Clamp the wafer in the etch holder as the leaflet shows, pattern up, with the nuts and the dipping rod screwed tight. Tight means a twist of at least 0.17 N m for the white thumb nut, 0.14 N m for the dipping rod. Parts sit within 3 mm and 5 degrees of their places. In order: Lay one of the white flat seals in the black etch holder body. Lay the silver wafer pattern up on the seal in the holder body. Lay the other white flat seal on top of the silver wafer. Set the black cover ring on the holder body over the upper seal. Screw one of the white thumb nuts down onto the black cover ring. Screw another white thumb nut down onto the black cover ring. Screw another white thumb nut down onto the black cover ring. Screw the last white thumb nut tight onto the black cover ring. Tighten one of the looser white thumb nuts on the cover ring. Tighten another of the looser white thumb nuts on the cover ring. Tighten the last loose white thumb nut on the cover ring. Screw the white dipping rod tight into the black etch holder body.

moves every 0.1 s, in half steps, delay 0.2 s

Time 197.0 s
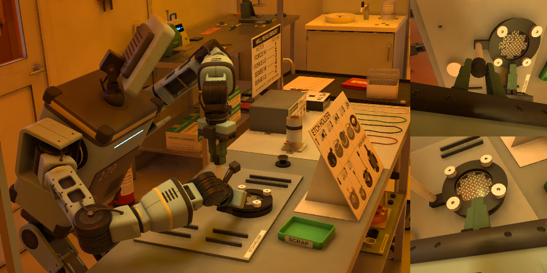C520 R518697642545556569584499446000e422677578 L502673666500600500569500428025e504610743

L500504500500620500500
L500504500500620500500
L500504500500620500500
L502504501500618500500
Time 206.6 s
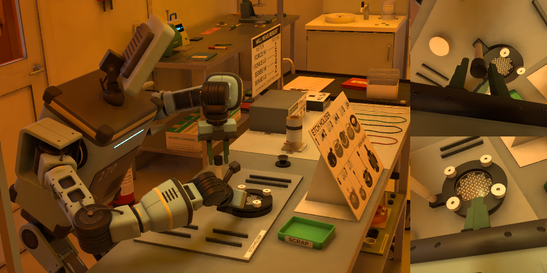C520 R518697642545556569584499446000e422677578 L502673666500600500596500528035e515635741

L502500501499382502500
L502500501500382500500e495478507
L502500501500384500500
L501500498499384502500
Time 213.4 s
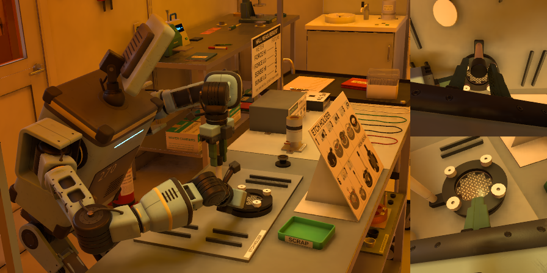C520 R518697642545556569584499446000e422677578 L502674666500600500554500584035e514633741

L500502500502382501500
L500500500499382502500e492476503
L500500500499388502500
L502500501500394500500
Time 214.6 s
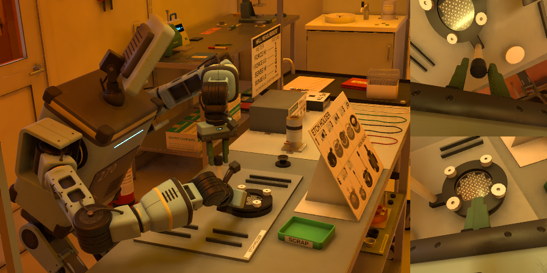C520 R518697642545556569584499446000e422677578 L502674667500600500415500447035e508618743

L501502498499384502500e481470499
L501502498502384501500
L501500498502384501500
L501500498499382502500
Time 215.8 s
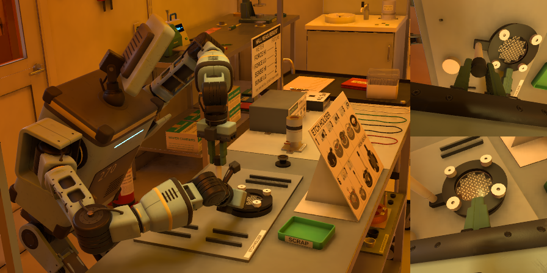C520 R518697642545556569584499446000e422677578 L502674666500600500585499447026e497602742

L502502501500598500500e563580509
L502500501499614502500
L502500501500618500500
L502500501500618500500
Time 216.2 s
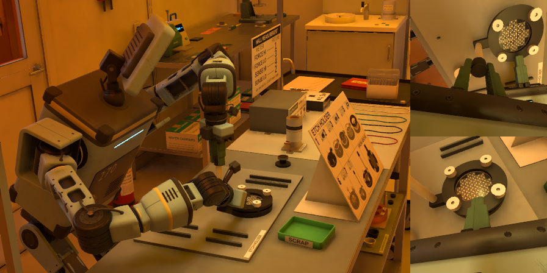C520 R519697642545556569584499446000e422677578 L501674666500600500538500408026e506615743

L502500501500618500500
L503500499500618500500
L503500499500614500500
L503500499500608500500e509520499
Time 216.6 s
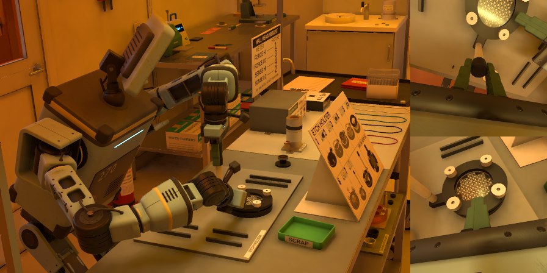C520 R518697642545556569584499446000e422677578 L501674667500600500452500412026e510622743

L503500499498606499500e505508504
L503500499498608499500
L503500497500612500500e505514498
L503500497500616500500
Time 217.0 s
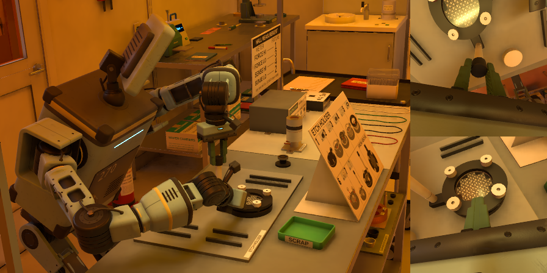C520 R518697642545556569584499446000e422677578 L502674667500600500403500476026e512625743

L501502498498618499500
L501502498498618499500
L502500496498618499500
L502500496498618499500e504516495
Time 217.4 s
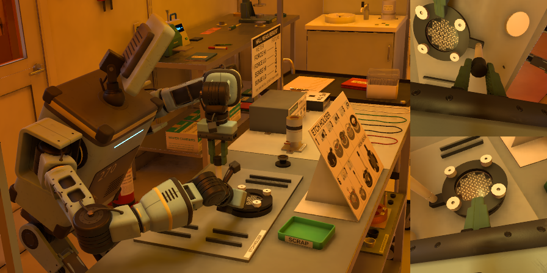C520 R519697642545556569584499446000e422677578 L502674667500600500419500559026e513630742

L501500498498616499500
L499500497498616499500
L499500497498618499500
L499500497498618499500
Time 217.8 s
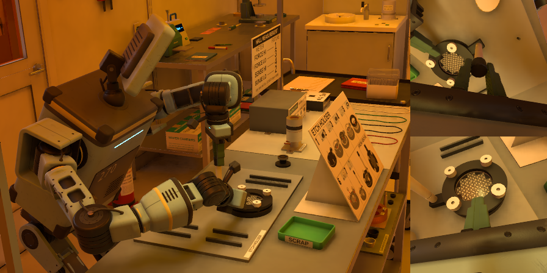C520 R518697642545556569584499446000e422677578 L502674667500600500483500599026e514633741

L498500499498618499500e503510499
L500500500498618499500
L500500500500618500500
L500500500500616500500
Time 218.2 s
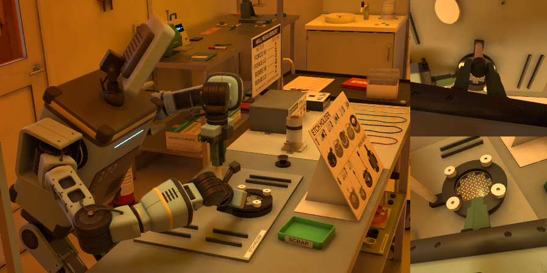C520 R518697642545556569584499446000e422677578 L502674666500600500574500567026e515638740

L499500502500612500500
L499500502500574500500
L501500503500528500500
hold
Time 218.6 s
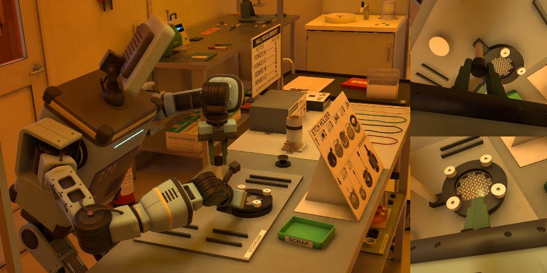C520 R518697642545556569584499446000e422677578 L502674666500600500600500498026e516641739

hold
L502500501500498500510
hold
hold
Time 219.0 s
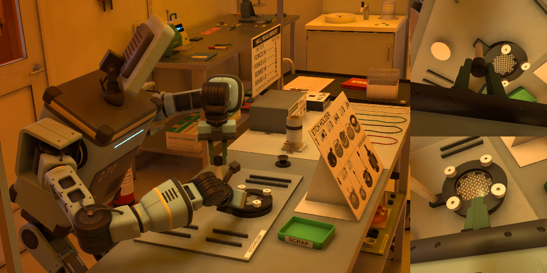C520 R518697642545556569584499446000e422677578 L502674666500600500600500496026e516641739

L502502501
L500502500500480500500e497476507
L501502498500438500500e495462513
L503500499500404500500
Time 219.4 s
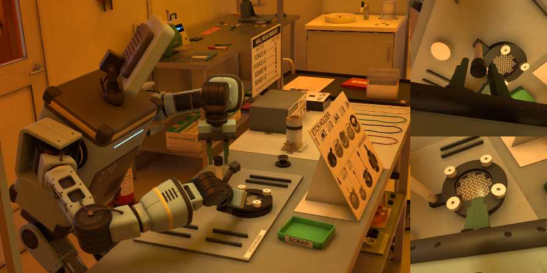C520 R519697642545556569584499446000e422677578 L502674666500600500600500502036e515639740

L503500499500394500500
L503500499499392502500e496480505
L502500501499392502500
L502502501499394502500
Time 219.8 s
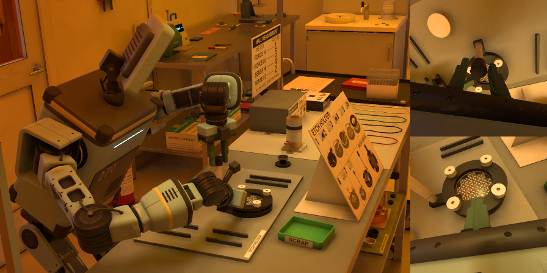C520 R518697642545556569584499446000e422677578 L502674666500600500571500571036e514634741

L500502500499394502500
L503500499502392501500e493478506
L503500499502392501500
L500500500499394502500
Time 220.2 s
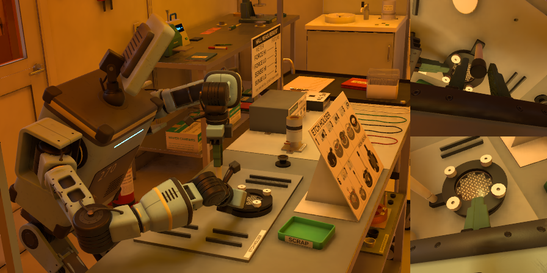C520 R518697642545556569584499446000e422677578 L502674667500600500497500600036e513630742

L500500500499392502500
L500500500500392500500e491476505
L501502498500396500500
L501502498500396500500
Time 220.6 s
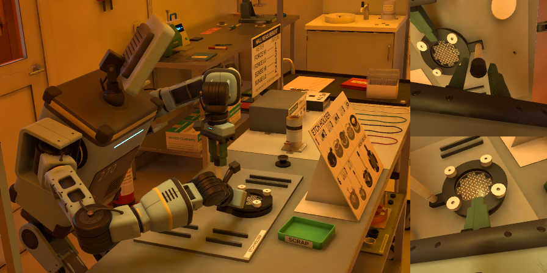C520 R518697642545556569584499446000e422677578 L502674667500600500425500567036e512626743

L502500501499394502500
L500500500499394502500
L500500500500394500500
L501502498500410500464
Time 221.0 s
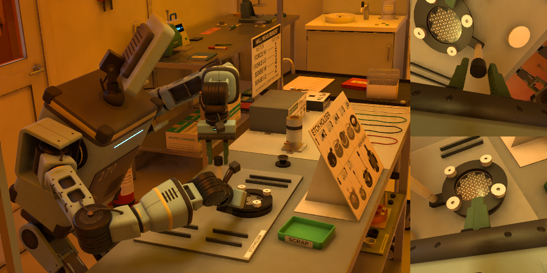C520 R518697642545556569584499446000e422677578 L502674667500600500400500493036e510622743

L503500499500450500500
L503500499
hold
L501500498500518500500
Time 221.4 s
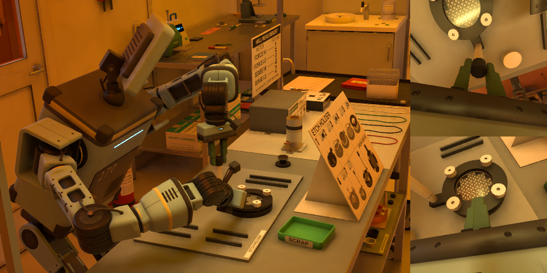C520 R518697642545556569584499446000e422677578 L502674667500600500412500453025e509619744

L501500498500556500500
L503500499500590500500
L503500499500602500500
L503500499500602500500e508518497
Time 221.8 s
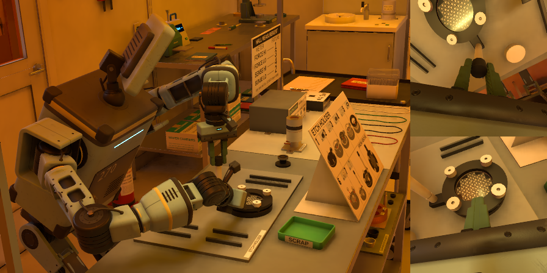C520 R518697642545556569584499446000e422677578 L502674667500600500402500480025e510621743

L503500499501602498500
L501500498501602498500
L503500499501604498500
L503500499499604497500
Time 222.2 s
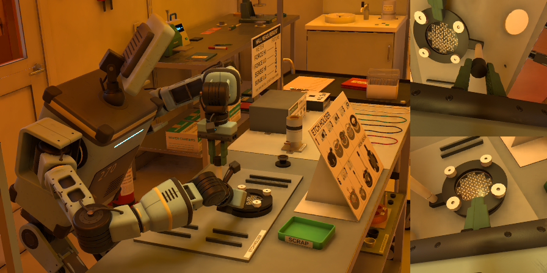C520 R518697642545556569584499446000e422677578 L502674667500600500416500554025e512626743

L501500498498602499500e504514500
L501500498499602497500
L501500498499604497500
L501500498498604499500
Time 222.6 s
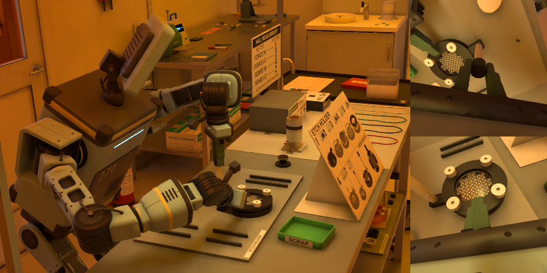C520 R518697642545556569584499446000e422677578 L502674666500600500488500599025e514631742

L501500498498604499500
L501500498498604499500e503510499
L500500500498606499500
L500500500500590500500
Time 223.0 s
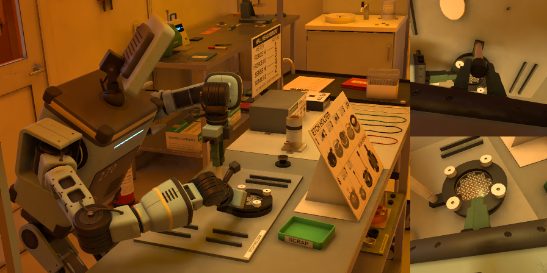C520 R518697642545556569584499446000e422677578 L502674666500600500553500585027e514635741

L501500498500550500500
hold
hold
L501500498500504500511
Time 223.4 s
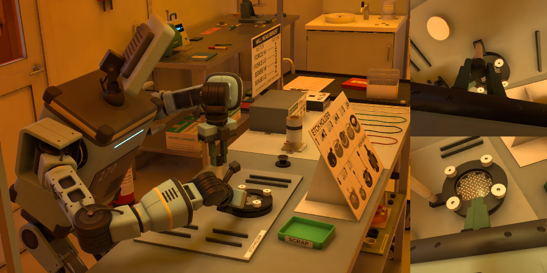C520 R518697642545556569584499446000e422677578 L502674667500600500587500550026e515636740

hold
hold
hold
hold
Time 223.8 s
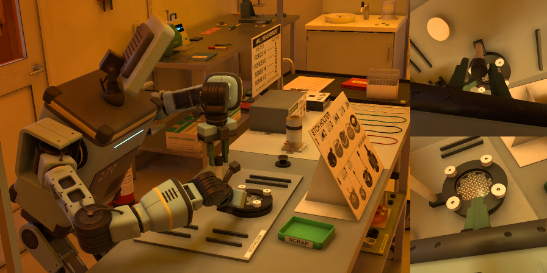C520 R518697642545556569584499446000e422677578 L502674666500600500587500549037e515636740

L502480501e493472506
L504456502500498500500e487452510
L507458503498468499500e489458511
L510478506500430500533e494474515
L515492511499406502500e497480518
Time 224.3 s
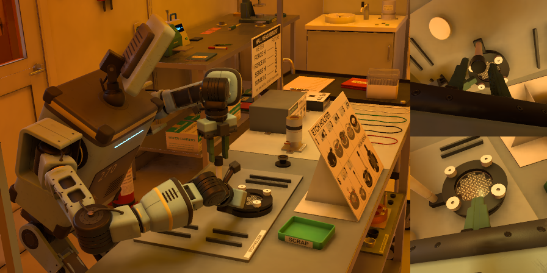C520 R518697642545556569584499446000e422677578 L502669667500600500587500549037e513631741

L517498511499394502500
R500496500 L517502511497390501500
R500470500 L517504511498388499500
R502434501502504505500 L517504511497388501500e496480520
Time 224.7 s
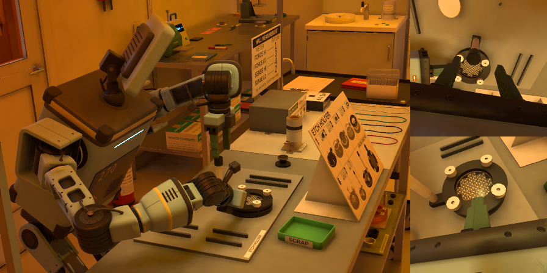C520 R518697642545556569584499446000e422677578 L505666669500600500540500592069e512626744

R499412502504508510500 L516502513497390501500e493476521
R497396501508512516500e512438496 L521504517496390500500e495478524
R500384500512516518540e513432499 L527506520494390500500
R501380498511518520540e516432504 L539506527486390497500
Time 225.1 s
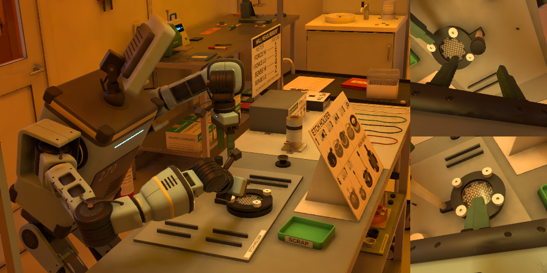C520 R518682642544557569582506442000e425667578 L509667672502600498449502586070e511621750

R503382497513518521540e518432509 L551508534482390492500
R529406473511526520540 L559508540472394490500
R556442439507536520538 L564508539460400486500
R550474417499548513500 L568508539447408482500e505526604
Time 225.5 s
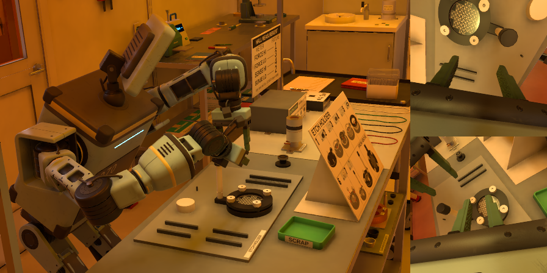C520 R519659642545557568572521434032e427655579 L517668677508599493405510529070e511619758

R522494410491558505500 L571506538437416480500e505544608
R481504414482564497500 L567502536431432478500
R448512427476564490500 L557498530431448474500
R449538446475560487500 L545496523438464477500
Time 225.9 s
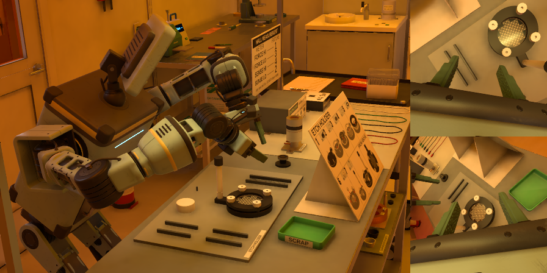C520 R527651623563563545538526411070e422644577 L533670687538586466416517449070e511626785

R470570464475554487500e459494485 L534496516451478482500
R489580478479542489500e488510493 L524498510468486489500
R497568486485532489500e505520498 L511500505484494496500
R500542494490520492500e512510503
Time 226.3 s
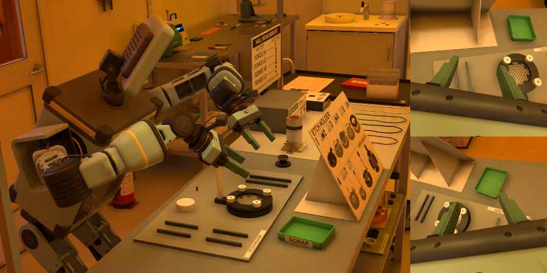C520 R518662613579561502498506400070e411643572 L542670692560560447433502426070e509636798

R499522497e507504503
R500502500e504502502
hold
hold
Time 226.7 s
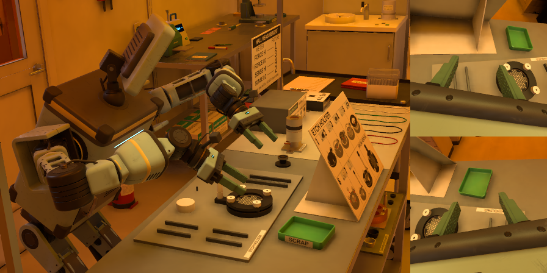C520 R518670612581557489487500401070e412645572 L543670692561557446434499425070e509637799

hold
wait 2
R498498499 L499498502
hold
hold
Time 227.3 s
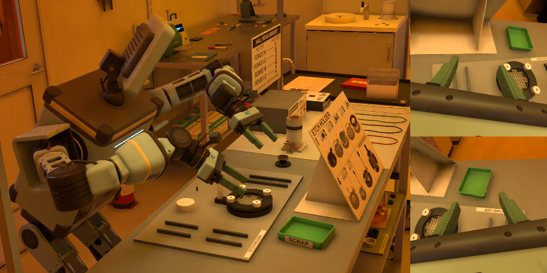C520 R518669612581557489487500401070e412645572 L543669692561557446434500425070e509636799

hold
R500500500
hold
hold
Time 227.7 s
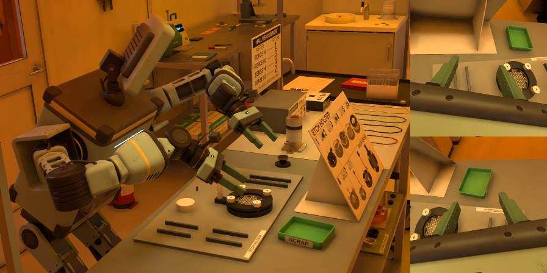C520 R518669612581557489487500401070e412645572 L543669692561557446434500425070e509636799

hold
hold
hold
hold
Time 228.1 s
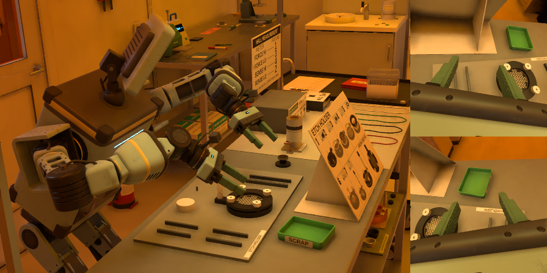C520 R518669612581557489487500401070e412645572 L543669692561557446434500425070e509636799

done
